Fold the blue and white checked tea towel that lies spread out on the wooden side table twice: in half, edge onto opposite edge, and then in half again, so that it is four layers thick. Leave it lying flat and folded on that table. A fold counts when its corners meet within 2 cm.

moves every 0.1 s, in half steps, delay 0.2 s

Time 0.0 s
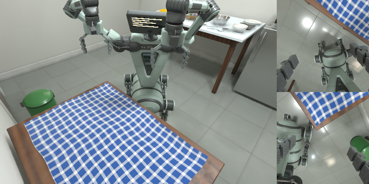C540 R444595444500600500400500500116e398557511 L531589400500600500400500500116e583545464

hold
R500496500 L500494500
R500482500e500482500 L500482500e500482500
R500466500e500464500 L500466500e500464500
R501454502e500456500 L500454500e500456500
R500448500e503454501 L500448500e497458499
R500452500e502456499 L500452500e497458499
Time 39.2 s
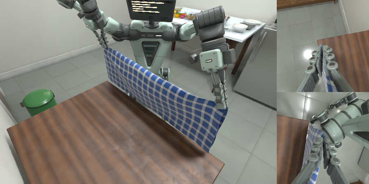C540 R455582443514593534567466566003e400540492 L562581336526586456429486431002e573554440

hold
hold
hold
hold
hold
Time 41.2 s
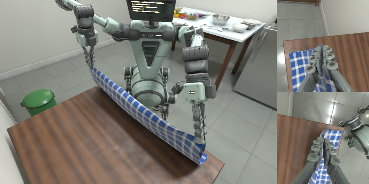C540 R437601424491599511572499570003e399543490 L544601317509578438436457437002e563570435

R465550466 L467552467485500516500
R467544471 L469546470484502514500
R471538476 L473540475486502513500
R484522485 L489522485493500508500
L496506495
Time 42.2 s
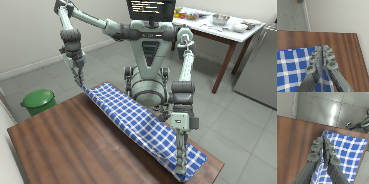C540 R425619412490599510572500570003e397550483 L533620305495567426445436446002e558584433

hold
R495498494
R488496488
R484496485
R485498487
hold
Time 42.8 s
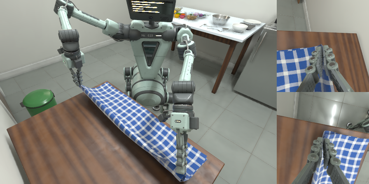C540 R423618410490599510572500570003e398550483 L533620305495567426445436446002e558584433

hold
R500500500498500501500
hold
hold
R514496511499500503500 L512494508498500501500
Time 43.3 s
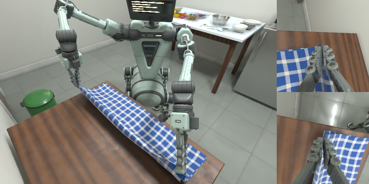C540 R422618408490599510572500570003e398550482 L533620305495567426445436446002e558584433

R530494523495500504500 L525492517497500503500
R540492530494500507500 L541492527497500503500e608446506
R545496537491500509500e496492520 L542494534497500503500e599446514
R551500545488500512500 L549498539497500503500e595452520
R555502549485500516500 L554502546498500505500e593460526
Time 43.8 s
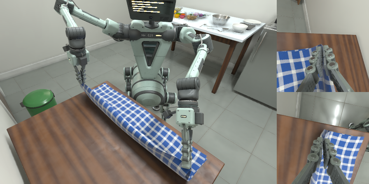C540 R427617413487599507572505570003e398548484 L537618309495565424446434448002e575576433

R555510549484500518500 L552512547498500505500e583468528
R550528547482500519500 L549528544
R544540544480500520500 L543540542
R541542541481500517500 L539542537499500503500e564514519
R539540537483500516500e535476471 L535538533e560524517
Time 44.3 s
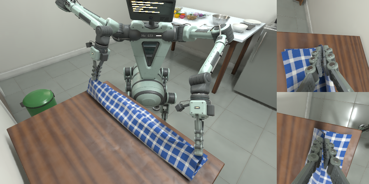C540 R443621427469595490568529567003e400543489 L552622322492563422448431449002e598566439

R533540533487500515500e532490459 L530538528e544516515
R527536525490500511500e522506452 L524536524500500500500
R520532520493500508500e512518455 L520532520498500501500
R513524514495500504500e507520466 L514524511
R507512506e501512484 L507512506
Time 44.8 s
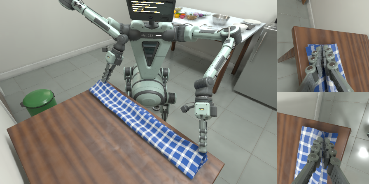C540 R451631435457587477563547562003e408539479 L560632329492562422449430450002e612569444

hold
L500500500
hold
hold
hold
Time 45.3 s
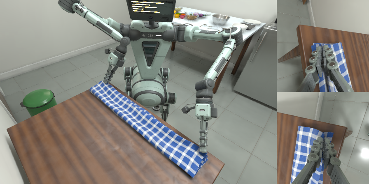C540 R453634437455586475562550561003e409541475 L561635331491561421450429451002e614571445

hold
L498502501
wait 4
R500500500498500501519 L500500500500500500519
hold
hold
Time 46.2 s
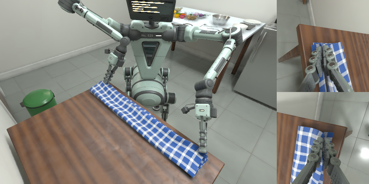C540 R453634437455586475562550561003e409541475 L561635331491561421449429451002e614571445

hold
hold
hold
hold
hold
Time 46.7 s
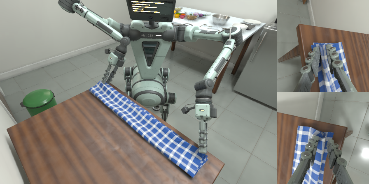C540 R453634437455586475562550561022e409541475 L561635331491561421449429451022e614571445

R503496503 L503494503
R511482510e493508499 L511480510
R513472514503500497497e482516504 L515470513504500498497
R505474511507502492500e473516517 L510472507511502491500
R495482504512502488494 L500480496519504485495
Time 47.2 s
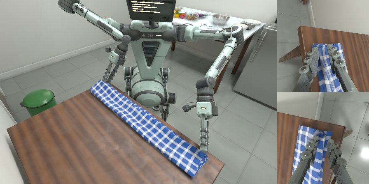C540 R455631438455586475562550561022e409542475 L563632333492561422449430450022e615570446

R489490501515500484500 L495488489525504482500
R486494498517500484500 L490490487528502479493
R488498497515500484497 L491496489529504478500
R491504495514500487492 L491502491530504480495
R494512496511500491500 L496512491531504481500
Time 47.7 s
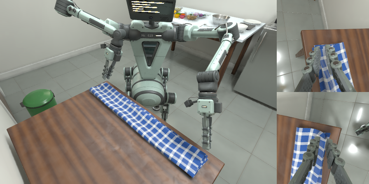C540 R453627439467593487568533566014e400548482 L562628331501577436438450439013e606565443

R497524497507500492493 L494522492529504482492
R497536497507500490500 L495534494526502484500
R497540497509500491500 L498540496521500484500
R499538498509500491500 L499538498514500487500
R499530498507500492500 L501530497506500493500
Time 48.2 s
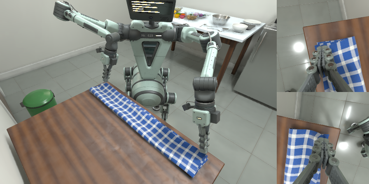C540 R451632438475597495570521568000e395554483 L561632329511590458430477432000e584573434

L502514499500500496500
R500504500 L502502499499500498500
L501504497
hold
hold
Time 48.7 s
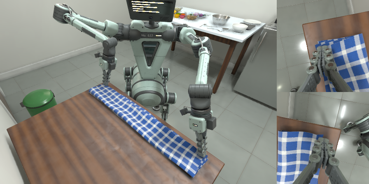C540 R451639438480598500571514569000e394557482 L561638329517592464429486431000e575580432

R500476500500500500512e496502506 L502480499500500500512
R501450502500500500527 L502452499500500500527
R503430503 L502428504
R510422502500500500539 L501420508500500500539
R520420500502500499500 L504420518
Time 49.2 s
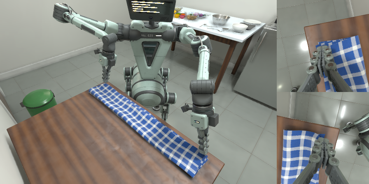C540 R451631438481598500571514569000e393557484 L561631329517592465429486431000e574578432

R531422501504500498536 L503424531501500497540
R543428502504500498500e528462489 L506426541503500497538
R550434504503500497519e533464485 L504432548503500497534
R554440502503500497500e539460484 L505440555505500496500
R556448503503500497500e541462484 L506448557
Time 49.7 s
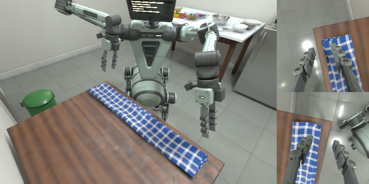C540 R459610439482598502571512569051e399547485 L561610337519592465429488431047e580564436

R536470501 L503468536504498498500
R511492499502500499500 L501490513
R499502498
hold
R498502501498500501493 L499504498501500502490
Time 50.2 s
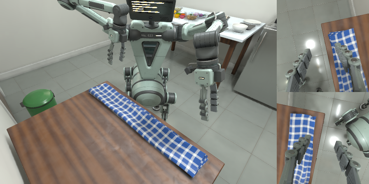C540 R468601439484599504571509570060e406539482 L562601346521592467429491430059e588554442

R488520499491500509500 L499522487499500503500
R478542495482500519484 L499542474497500503477
R473554495478500523500 L503554468497500503500
R473558495477500522476 L502556466496500502463
R475562494479500521500e510500484 L501556469496500502500
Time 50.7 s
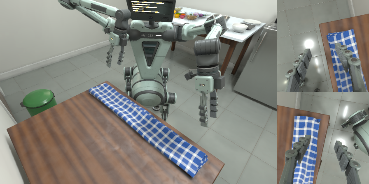C540 R465608439474597495570522568057e407539482 L562607342519592467429489430058e587557440

R479564492482500519488e514504474 L499558470496502502468
R483562492487500515500e511512466 L502556471
R485560491489500509497e501528460 L502552475498500501492
R488556492493500508500e500530461 L502546479
R490548493495500504500 L501540482498500501495
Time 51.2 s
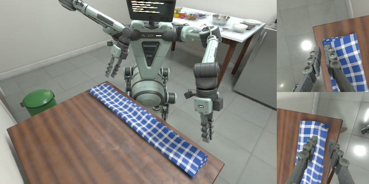C540 R459625437458588479564545562027e410539477 L563623334517592465429487431009e583568436

R495538494497500503500 L502532486
R496530495496500502500 L502524490500500500500
R499518498498500501500 L499514494
R500506500
hold
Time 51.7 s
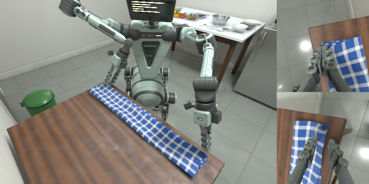C540 R457636435455586475562550560027e412544469 L563632330517592464429486431000e579575433

hold
R493498494 L500512500
R488496488 L500524500
R485498487 L502526499
R488500488500500500491 L504518498
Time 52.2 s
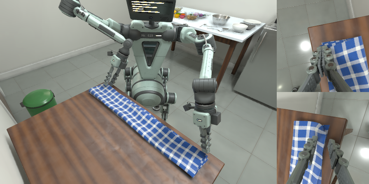C540 R457636434455586475562550560027e411545469 L563633330517592464429486431000e579576433

R495502494 L504512500
R503504501500500500484 L504512500
R504506505
R504506505500500500479
R504508505
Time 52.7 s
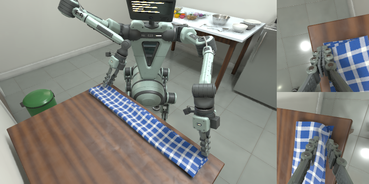C540 R455636432455586475562550560015e410546470 L564638330517592464429486431000e580578433

R507508506
R504506505
hold
hold
R500502500
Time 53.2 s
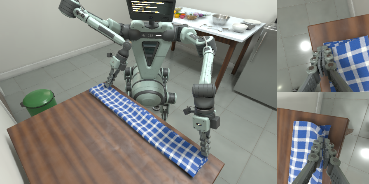C540 R456638433455586475562550560002e411545468 L564638330517592464429486431000e580578433

R497492499
R497480497
R492472493e484500518
R489470490
R492480493
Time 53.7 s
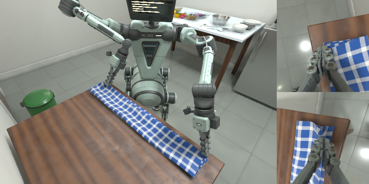C540 R455635433455586475562550560001e411545470 L564638330517592464429486431000e580578433

R499492498
R500498500
hold
hold
hold
hold
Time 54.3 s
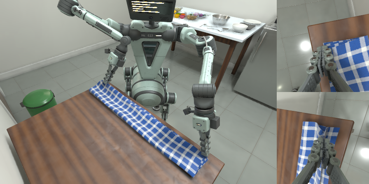C540 R454631432455586476562550560001e408544473 L564638330517592464429486431000e580578433

hold
R511512510
R519522518
R515522513
R504518505
R498514496
R498508490
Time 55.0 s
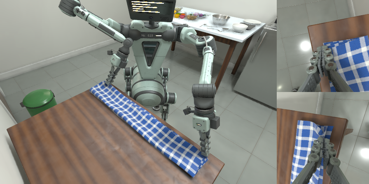C540 R457635434455586475562550560001e411544469 L564638330517592464429486431000e580578433

R499504492
R498504496500498500518
R499502498
R499500498500500500520
hold
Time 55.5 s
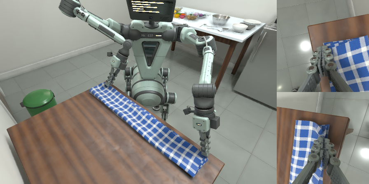C540 R457636433455586475562550560001e412545468 L564638330517592464429486431000e580578433

hold
hold
R500498500
hold
R501500502
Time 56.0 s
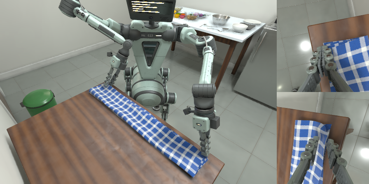C540 R457636433455586475562550560022e412545468 L564638330517592464429486431000e580578433

R509500509 L499492498
R516498517500500500503e507498492 L500482500
R521490521e504506489 L501472502
R521486521e501512488 L501468502
R515490513e500510491 L498478501
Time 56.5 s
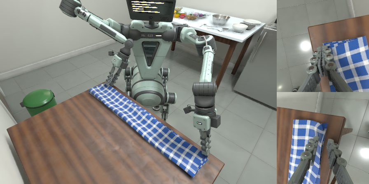C540 R458636435455586475562550560022e413544468 L564636330517592464429486431000e579578433

Re498504496
L500502500
hold
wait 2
R497492497510500489500 L499474507500500500524
R492484497522500477500 L496446515500500500540
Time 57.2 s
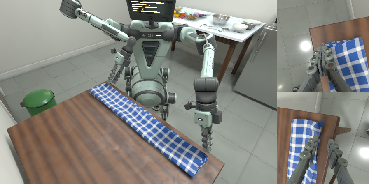C540 R461634438455586475562550560025e413546466 L564632330517592464429486431000e579576433

R488480499524500471500 L494426525500500500540
R487482500522498472503 L495426533502500499540e523444521
R484482499520498471500 L499428540502500499540e526440523
R477482502520500471514 L496430548502500499540
R463482506517498470500 L495436553504500498540
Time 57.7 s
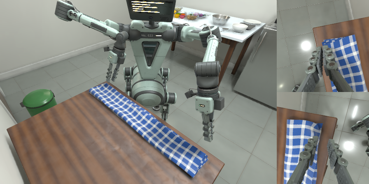C540 R459630437473596491569526567025e400553476 L563618335517592464429486431007e584566436

R448482511511498471534 L496440554505500496540
R428488515501500478500 L496446559505500496540
R416492518492500486540 L498454558505500498539
R413496526487500491540 L500472538504500498500
R417502535485500491531
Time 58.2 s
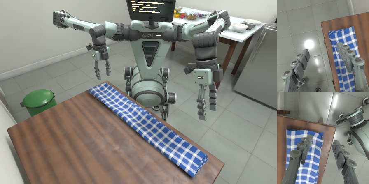C540 R449626439498600502571499570050e384570495 L562602348520592466429489431068e592552444

R436518547488500492500
R457534555491502495500e503612580
R475542555494502496500e513596573
R486540550495494498500e519580562
R494526529494458505500e513546534
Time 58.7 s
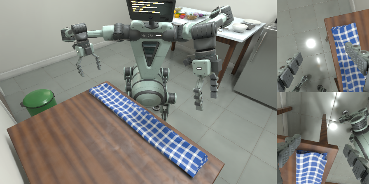C540 R428629450511599489571500570100e378603521 L562597355520592468428491431100e594549446

R498508510491420513500e503512507
R500500500489404514500e500498496
R500500500489402514500
R500500500489402514500
R500500500489402514500
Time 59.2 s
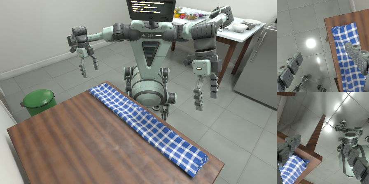C540 R426634457512598487538508592100e381615530 L562597355520592468428492431100e594549446

R500500500489402514500e499498498
R500500500488400512500
R500500500488400512500
R500500500488402512500
R500500500489402514500e498500501
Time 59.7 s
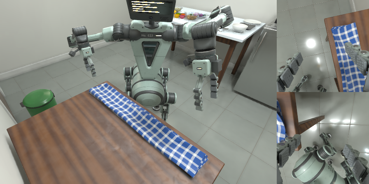C540 R426634457512598488439517577100e381615529 L562597355520592468428492431100e594549446

R500500500489402514500
R500500500488402512500
R500500500488408512500
R500500500493444508500
R500500500497482503500
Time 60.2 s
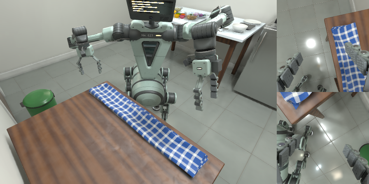C540 R426634457512598488401512493100e381616528 L562597355520592468428492431100e594548446

R500500500500498500500
hold
R500500500502508499476e497494503
R500500500505542496500e497492503
R500500500508576490460
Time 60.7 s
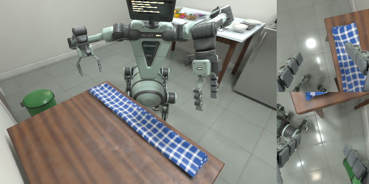C540 R426634457512598488406508468100e382617528 L562597355520592468428492431100e594549446

R500500500511592486460
R500500500512596488460
R500500500512596488460e499492503
R499500498509590487460
R504500489499556478468
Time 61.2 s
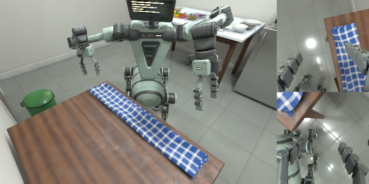C540 R426634457512598487407516534072e381616529 L562597355520592468429492431100e594549446

R510500478485520472500
R515500471478504471500
R520500467478500471495
R527502459478500471500
R534502454479500474500
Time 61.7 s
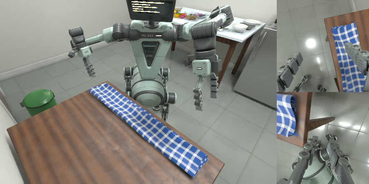C540 R428634453526593476436536568028e385624533 L562597355520592468428492431100e594549446

R538504452485500482500e499500494
R540506453494500492500e484476483
R535510462497500497500
R527512472
R515508484
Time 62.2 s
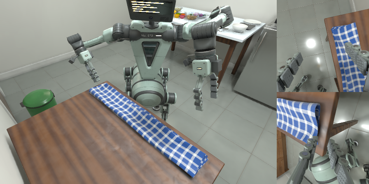C540 R437635441544582464445556562026e386627533 L562597355521592468428492431100e594549446

R506502495500500500500
hold
hold
R506502495
R510502489
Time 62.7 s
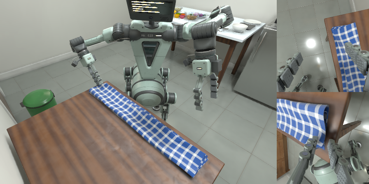C540 R441637437544582463446557561026e384624530 L562597355521592468428492431100e594549446

R512502488
R508502490500500500497
R507500492
R505498496500500500491
R500498500
